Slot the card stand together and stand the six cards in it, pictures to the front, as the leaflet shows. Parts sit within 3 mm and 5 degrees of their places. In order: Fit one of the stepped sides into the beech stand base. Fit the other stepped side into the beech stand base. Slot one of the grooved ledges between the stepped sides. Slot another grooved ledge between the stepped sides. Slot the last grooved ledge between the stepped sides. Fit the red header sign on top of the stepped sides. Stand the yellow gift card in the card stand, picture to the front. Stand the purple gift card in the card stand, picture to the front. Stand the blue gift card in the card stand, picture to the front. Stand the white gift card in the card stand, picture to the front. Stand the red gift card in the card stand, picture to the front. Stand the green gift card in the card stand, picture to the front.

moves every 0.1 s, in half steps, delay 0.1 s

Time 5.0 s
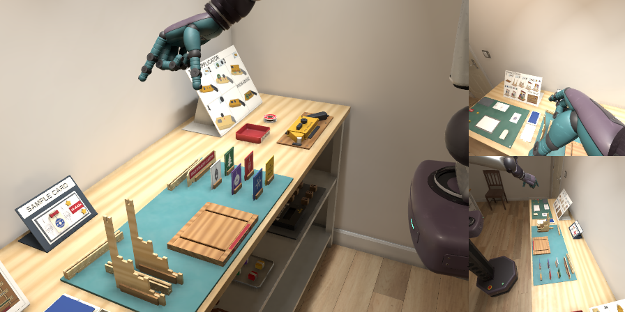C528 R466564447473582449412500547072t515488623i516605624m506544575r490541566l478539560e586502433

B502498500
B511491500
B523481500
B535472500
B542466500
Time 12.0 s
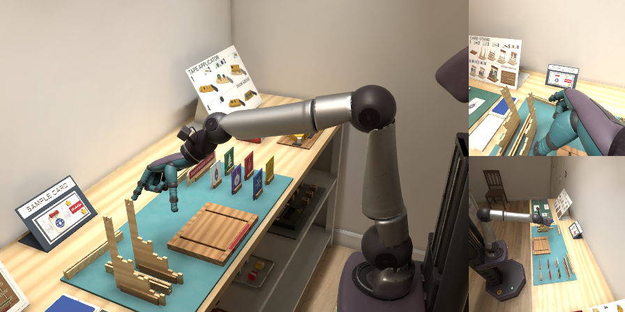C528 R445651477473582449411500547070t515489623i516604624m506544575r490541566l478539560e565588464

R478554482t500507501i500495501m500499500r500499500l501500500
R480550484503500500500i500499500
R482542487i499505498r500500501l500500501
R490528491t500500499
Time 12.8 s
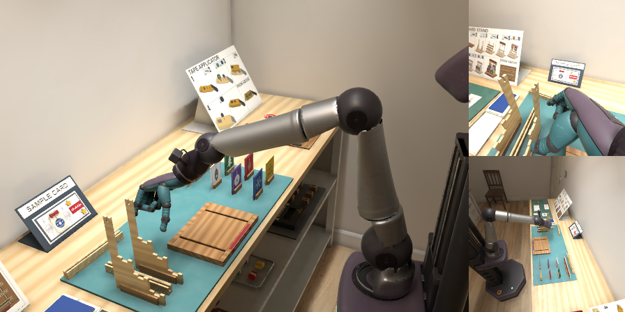C528 R440662473474583451411500546054t515499625i515593627m506544574r490540566l479539560e559590465

Rt500501500i500505498m501500500r500501500l501500500
Rt500499500i500505498r500500501l501500500
Rm500500501r500500501l500500501
Ri500505498
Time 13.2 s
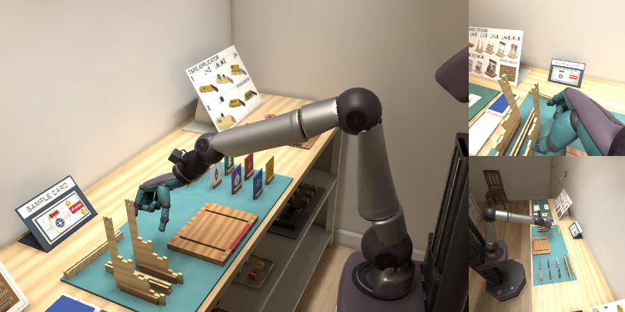C528 R440662473474583451411500546052t515501625i515593627m507544574r490540566l479539559e559590465

Ri500505498
hold
Rt500507501i500501500m500500499r500500499l500500499
Rt501522500i501485501m500500497r500500497l501500497
Rt502536497i502470500
Rt500493499i500510498m500499500r500500499l501500500
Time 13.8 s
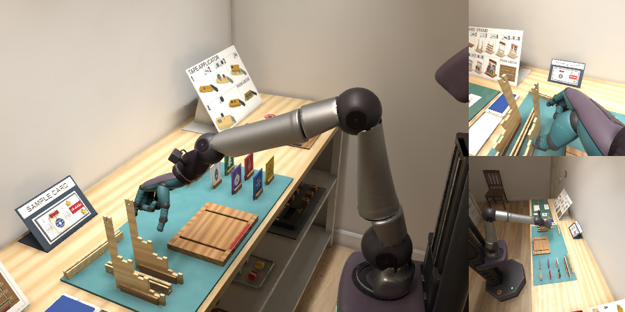C528 R440662473474583451411500546037t516512626i516585628m506544573r490540565l479539558e559590465

R501502499t499481499i499515497m500500502r500500502l500500502
R497516492501500499500i499515498l500500502
R494532483i499504498
R489544476501498499500
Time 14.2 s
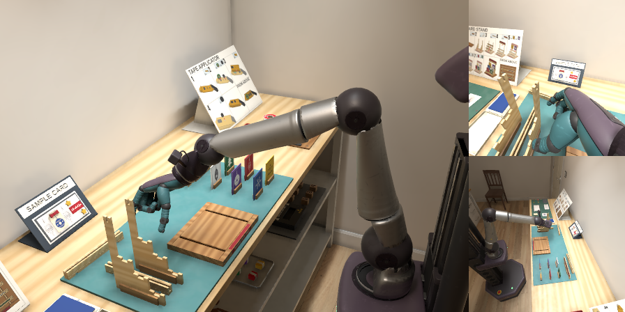C528 R440663473474583451411500546051t515501625i515591626m506544574r490540566l479539559e559590465

R488548475
R488540478
R492532482
hold
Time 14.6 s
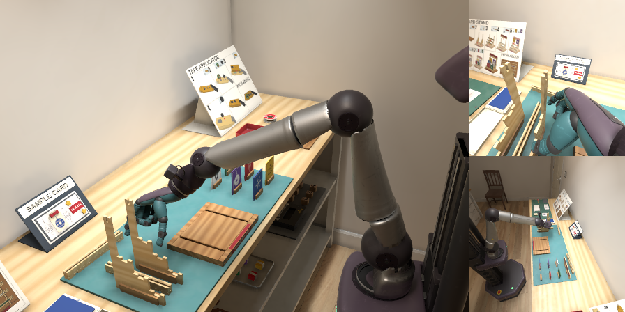C528 R437670469475583451411500546054t515499624i515594626m506544574r490540566l479539559e555592466

R500508494
hold
Rt500508500i500494500
Rt500513500i500489500
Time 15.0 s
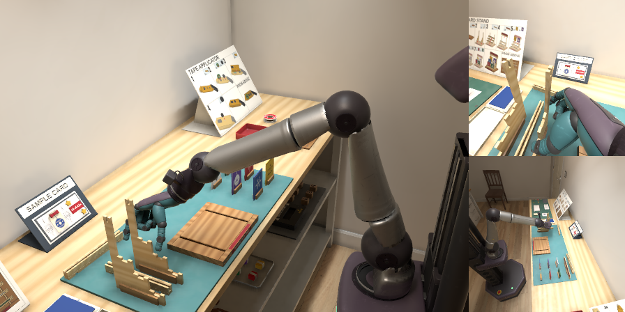C528 R437672468475583451411500546054t515500624i515594626m506544574r490540566l479539559e554592466

Rt500513500i500489500
Rt500512500i500489500
Rt500501500i501500500
Rt500504500i501496500m500500499r500500499l500500499
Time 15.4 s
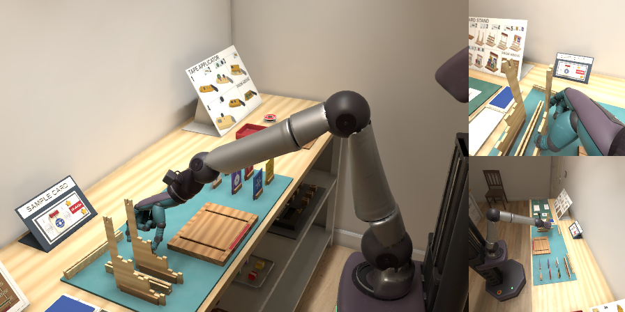C528 R437672468475583451411500546037t515512624i515583626m506544574r490540566l479539559e554592466

Rt500509499i501491499m500500497r500500497l500500497
Rt501511499i501488499l501500497
Rt501514499i501486499m500500497r500500497
Rt501514499m500500497r500500497l501501497
Rm500500497
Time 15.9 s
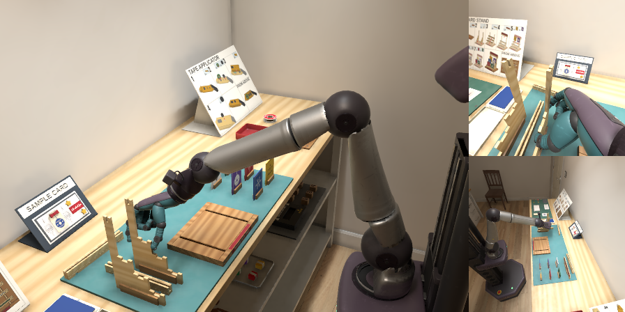C528 R437672468475583451411500546036t515512624i515582625m506544571r490540563l479539557e553592466

Rm500500497r500500497
Rm500500497r500500497l500500498
hold
Rm500500497r500501497l500500498
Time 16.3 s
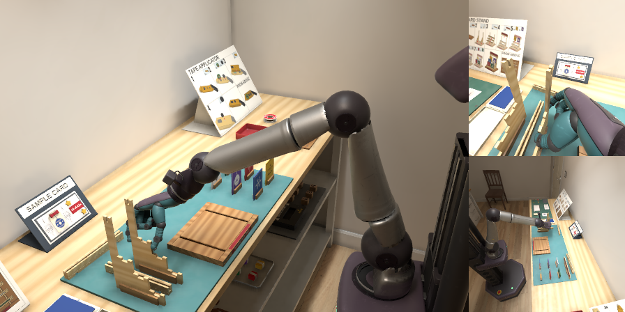C528 R437672468475583451411500546036t515512624i515582625m506544567r490540559l479540553e554592466

hold
Rm500500497l500501499
R501498501
Rt502514499m500501498r499501499l500501499
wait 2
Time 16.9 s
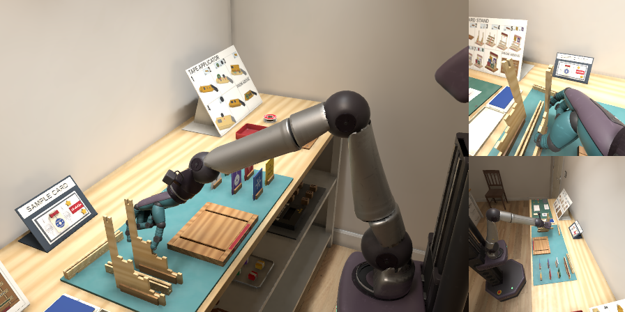C528 R437672468475583451411500546036t515513625i515582625m506544563r490541557l478541551e553592466

R501476501r500502499l500501500
R503456503
R509438511
R521436525
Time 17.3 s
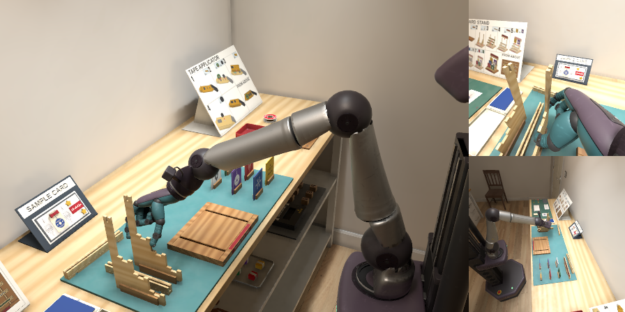C528 R437669468475583451411500546036t516513625i515583626m506545562r490543556l478542551e554592466

R540452554499500499500
R558472581
R573486600498500496500
R579494609
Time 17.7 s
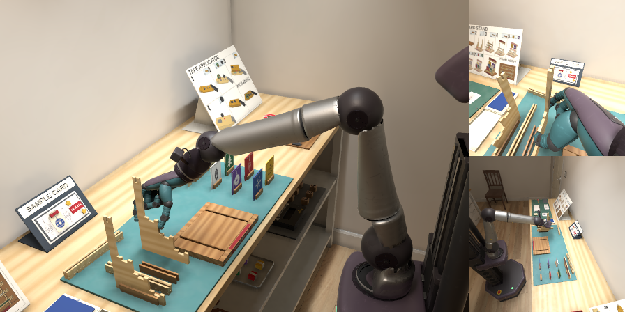C528 R443662476475583451411501546036t516513625i515583626m506545562r490543556l478542551e560590465

R582494611498500496500
R584496613
R582496614498498496500
R582496614
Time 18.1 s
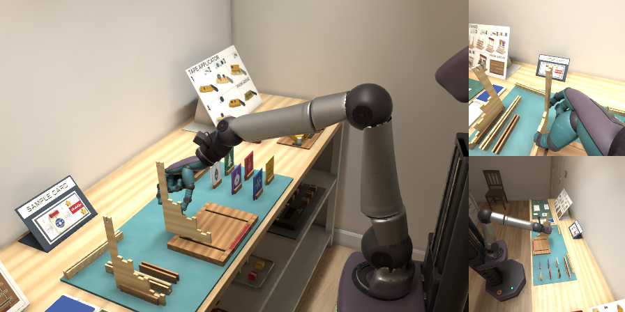C528 R456661494477584450411503546036t516513625i515583626m506545562r490543556l478542551e565589467

R582496614498498496500
R582496611
R581498607497500497500
R573504598
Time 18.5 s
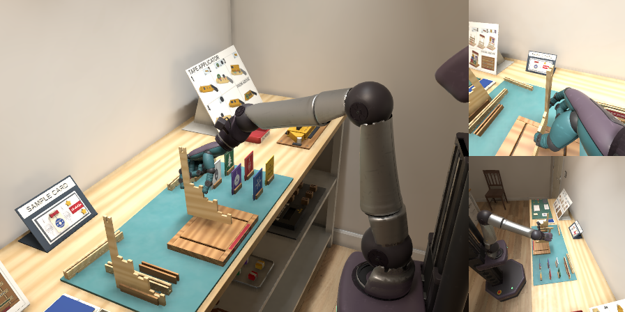C528 R468661512479584449411505545036t516513625i515583626m506545562r490543556l478542551e566589471

R557516574
R536530547500500497500
R518528522
R509520511
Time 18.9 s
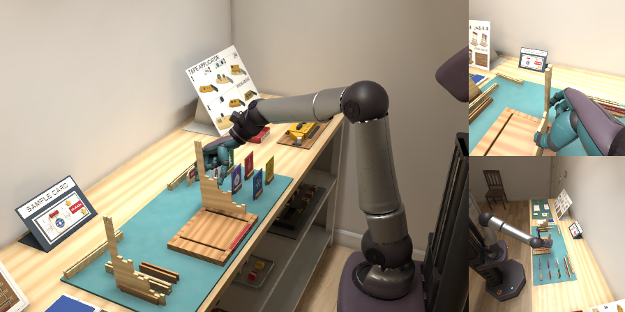C528 R477663523480583449411506545036t516513625i515583626m506545562r490543556l478542551e566590475

hold
hold
hold
hold
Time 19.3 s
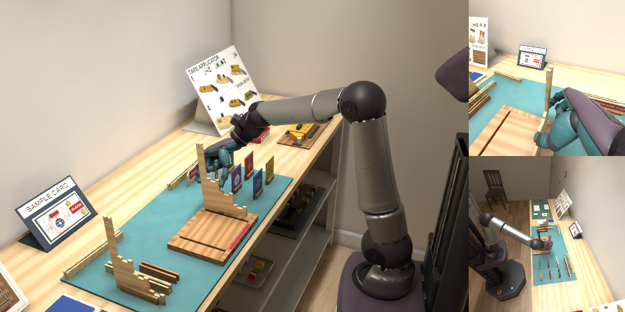C528 R477665524480584449411507545036t516513625i515583626m506545562r490543556l478542551e565590476

hold
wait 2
R503498497
hold
hold
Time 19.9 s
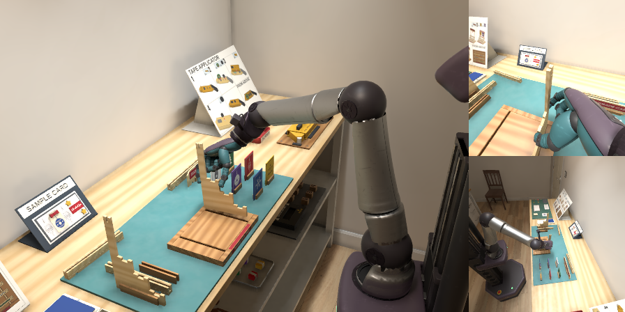C528 R477665524480584449411507545036t516513625i515583626m506545562r490543556l478542551e565590476

hold
R501498499
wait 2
R504500498500500503500
R507502495500498503500
R510504495502498504500
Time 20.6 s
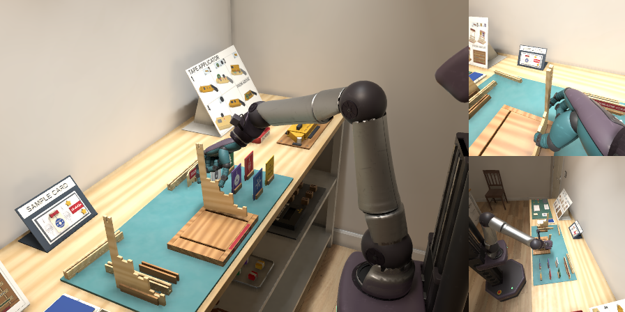C528 R477665524480584449411506545036t516513625i515583626m506545562r490543556l478542551e565590476

R507506495
R504508498
R503510500
R503512500
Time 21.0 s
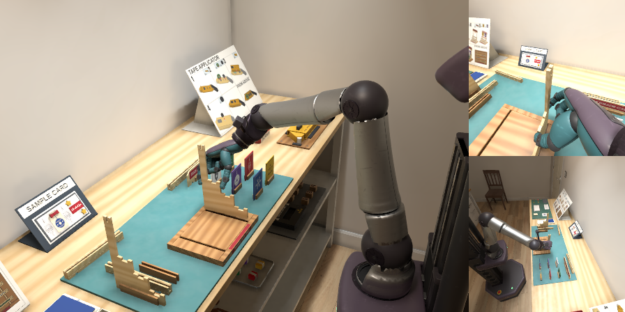C528 R478666523479584449411505545036t516513625i515583626m506545562r490543556l478542551e566590476

R503512500
R500510500
R496506502
R497504503502500504500
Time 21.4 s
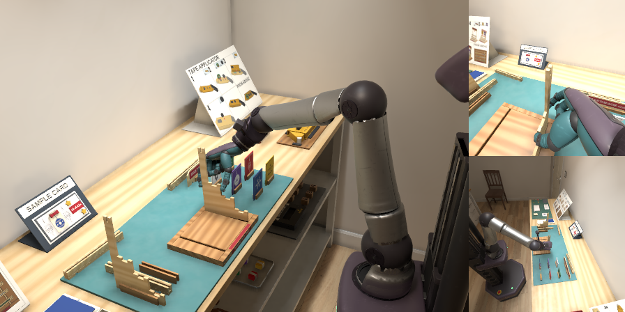C528 R478669524479584449411505545036t516513625i515583626m506545562r490543556l478542551e565590476

R503502500503500508500
R508504497505500510500t500514498
R510506495
R508508494503500506500
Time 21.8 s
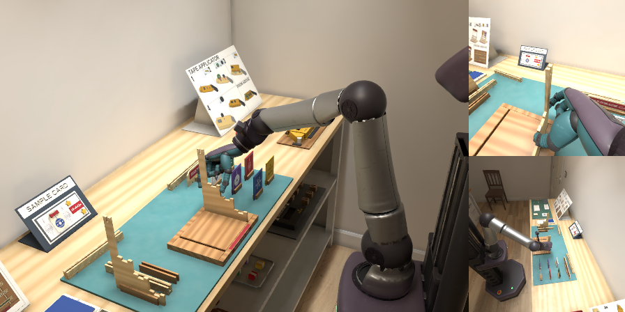C528 R478669524477584450410502544036t517512625i515582626m506545562r490543556l478542551e565590477

R506510497
R506508497
hold
hold
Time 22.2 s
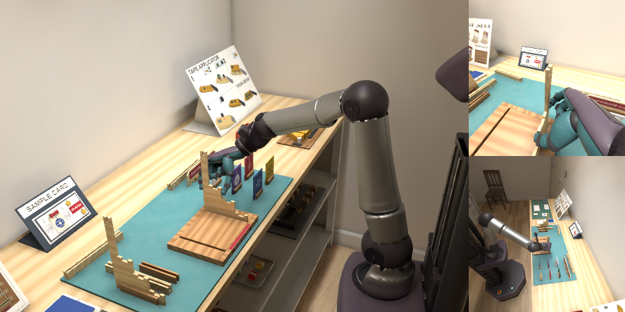C528 R479671523475584451410499544036t516513624i515582626m506545562r490543556l478542551e566590476

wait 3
Rt499507500i500493500
Rt500499500i500499500
Rt500498500i500502500
Rt500496500i500504500
Rt500489500i500510500m500499503r500499502l500499501
Rt499489500i500511500m500499507r500496504l501498505
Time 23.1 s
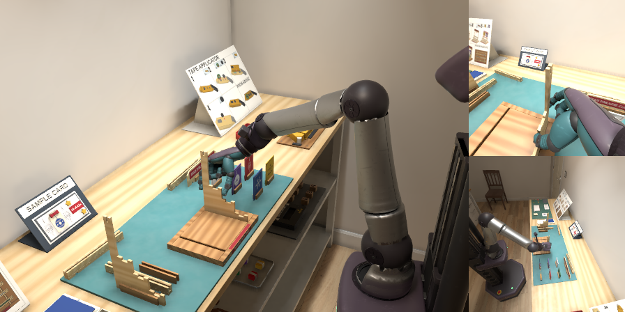C528 R479671523475584451410499545039t516511624i515585626m506545562r490543556l478542551e566590476

Ri500506500m500499509r500499505l500499503
Rt499497500m500499507r500499503l501498506
Ri500498500m500500505r500501504
hold
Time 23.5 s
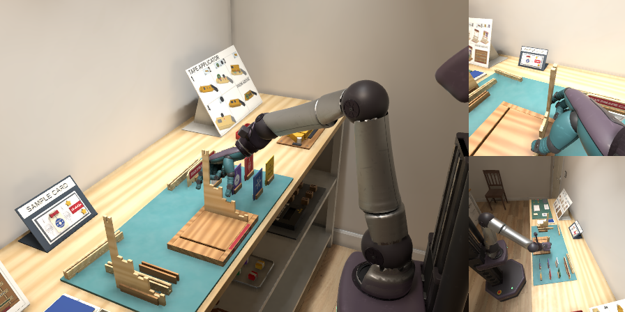C528 R479671523475584451410499544054t515500625i515594626m506543571r490541560l478540555e566590476

Rr500501503l500500502
Rm500500501r500500502
hold
Rr500499501
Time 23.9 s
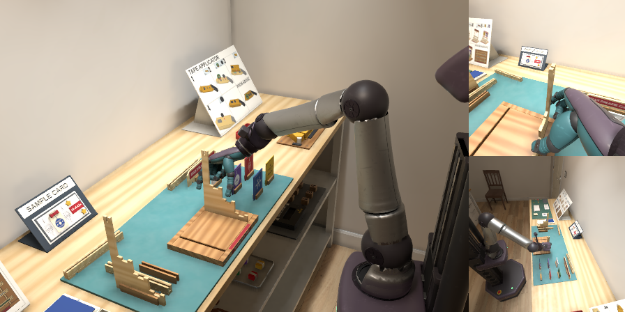C528 R479671523475584451410499544053t515500625i515593626m506543574r490542564l478539559e566590476

Rr500499501
hold
hold
Rr500500501
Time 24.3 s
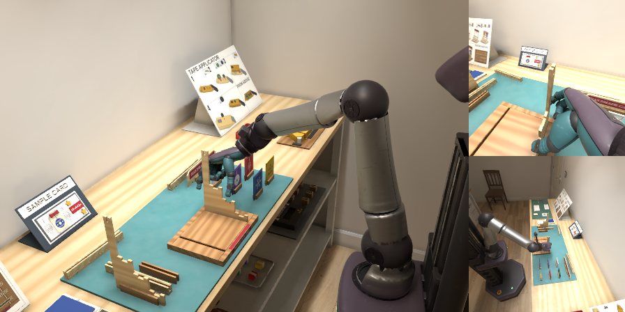C528 R479671523475584451410499544053t515500625i515593626m506543574r490540565l478539559e566590476

hold
hold
R509480514
R514456526t500501500
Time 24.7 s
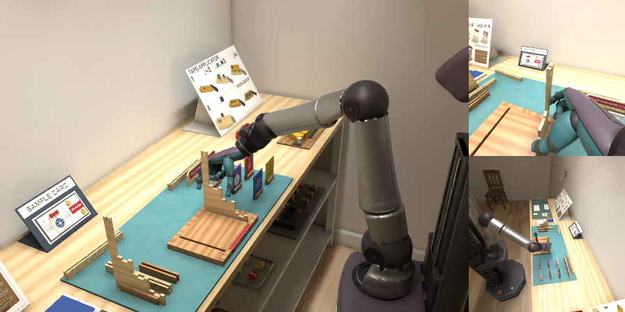C528 R479671523475584451410499544053t515500625i515593626m506543574r490540566l478539559e566590476

R505422530t500505500i500495500m500500499r500500499l501500499
R491394522499502501500t500499500i500501500m500500501r499500500l501500500
R473374508r499500500
R459368492497502500500m500500501r500500501l500500501
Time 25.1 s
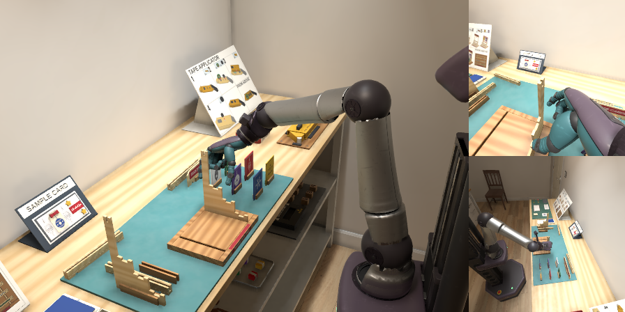C528 R479662527475584451411499545049t515503625i515590626m506543574r490540566l479539559e567590476

R443382464
R431406433
R425444404497502500500
R425476387
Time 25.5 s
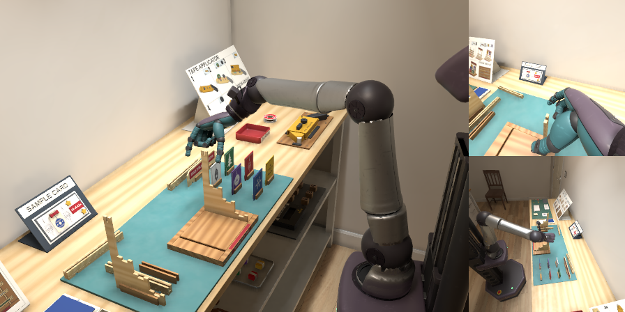C528 R471643523474583450411500545054t515499625i515594626m506543575r490540567l479539560e568589473

R427506376
R430526375
R434542374
R437554377
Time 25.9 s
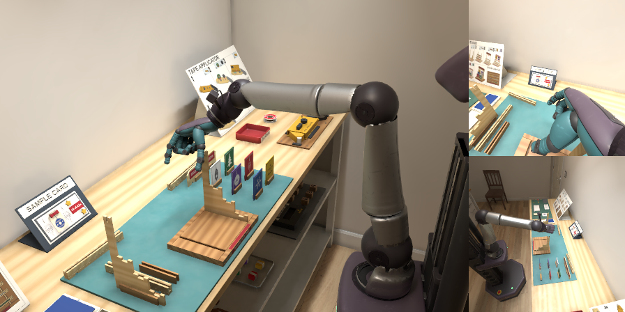C528 R459641505474583450411500546054t515499625i515594626m506543575r490540567l479539560e568588468

R439558378
R437560379
R434558379
R432554380
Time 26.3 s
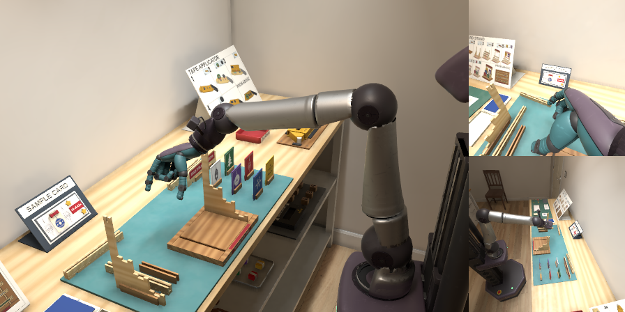C528 R449650485474583450411500546054t515499625i515594626m506543575r490540567l479539560e566588466

R432548382
R435544388
R445534406
R458526428
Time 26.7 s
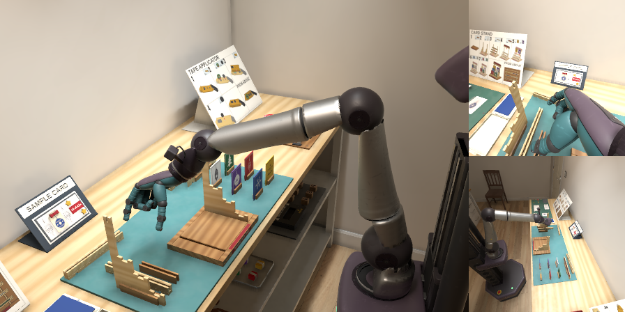C528 R437659467474583450411500546054t515499625i515594626m506543575r490540567l479539560e559590464

R473516456
R486508476
hold
hold
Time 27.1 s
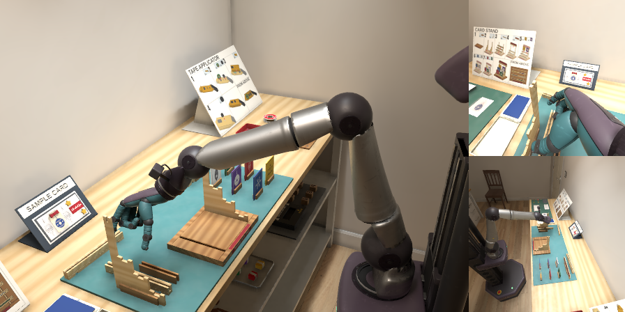C528 R431663457474583450411500546054t515499625i515594626m506543575r490540567l479539560e553592463

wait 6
R503498503
hold
hold
hold
R498512493
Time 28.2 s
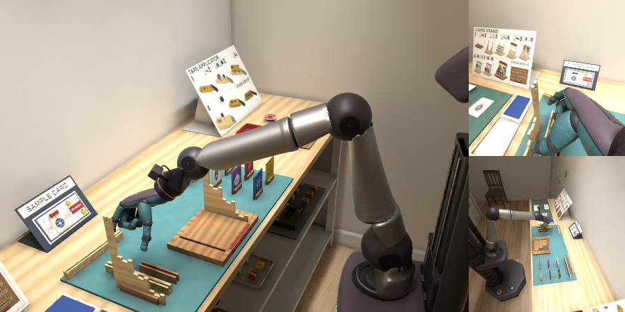C528 R431663457474583450411500546054t515499625i515594626m506543575r490540567l479539560e553592462

R494528483
R489542476
R488544475497502500500
R491538478
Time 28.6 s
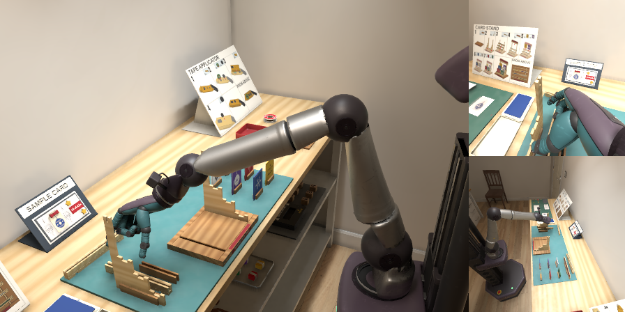C528 R430667454474583450411500546054t515499625i515594626m506543575r490540567l479539560e551592462

R492528482
R497518489500500500500
hold
hold
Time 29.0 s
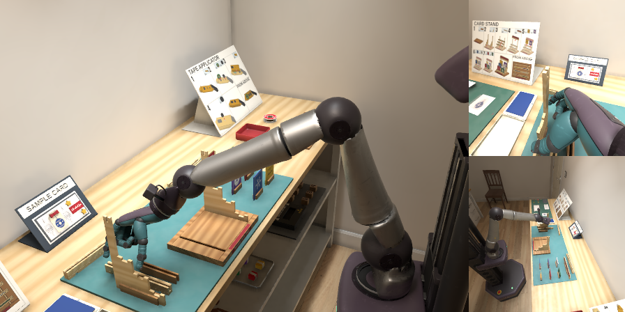C528 R428672451474582449412501547054t515499625i515594626m506543575r490540567l479539560e548594462

Rt500505500i500496500
Rt500511500i500490500
Rt500511500i500490500
Rt500510500i500490500
Rt500510500i500491500
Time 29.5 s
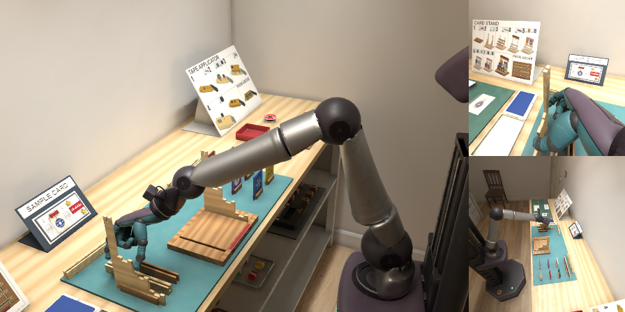C528 R428672451474582449412500547041t515508625i515585626m506543575r490540567l479539560e548594462

R501498501t500502500i500497500m500500499r500500499l500500499
Rt501507499i501493499m500500497r500500497l500500498
Rt501511499i501489499l501500497
Rm500500497r500500497
Rt501515499i501487499m500500497r500500497l501501497
Rm500500497r500500497
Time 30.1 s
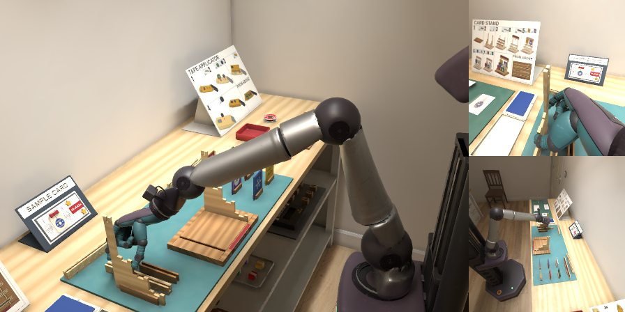C528 R428672451474582449412500547036t515511624i515581626m506543572r490540564l479539557e548594462

Rm500500497r500500497l500500498
Ri501486498m500500497r500500497l500500498
hold
Rm500500497r500501497l500501498
R501486501
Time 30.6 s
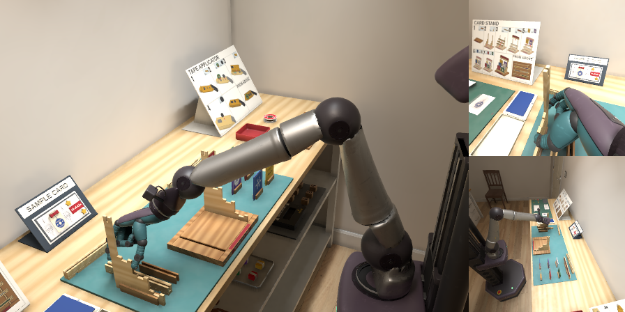C528 R428672451474582449412500547036t515512625i515581625m506543567r490540559l479540553e548594462

R501464501m500500497l500501498
R510444509m500501498r500501498
R522436523
R543444548499500499500
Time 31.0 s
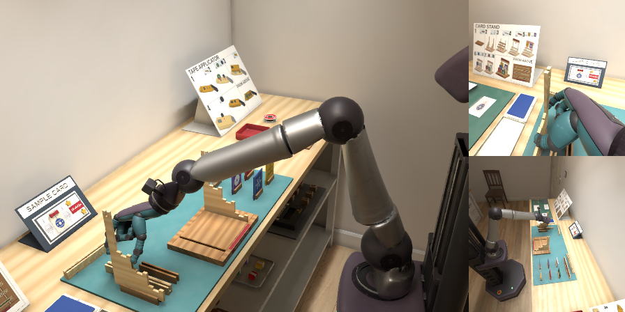C528 R429667452474582449412500547036t515511625i515581625m506544564r490541557l478541551e549593461

R562464577i501487499m500501499r499502499l500501499e553482511
R580480602498500496500
R589490613498500496500
R594494617497500494500
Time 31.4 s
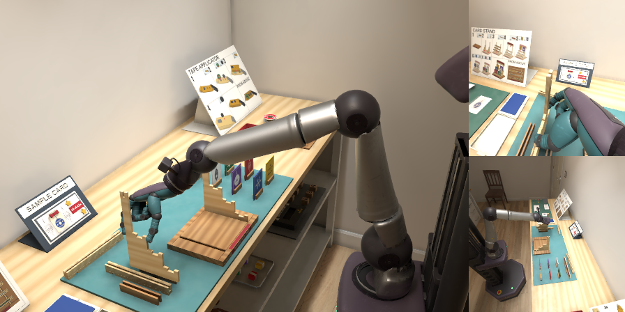C528 R438661464475582449412502547037t515512625i515581625m506545563r490543556l478542550e557590463

R597496616497500494500
R595496615497500494500
R591498611
R577506593497500497500
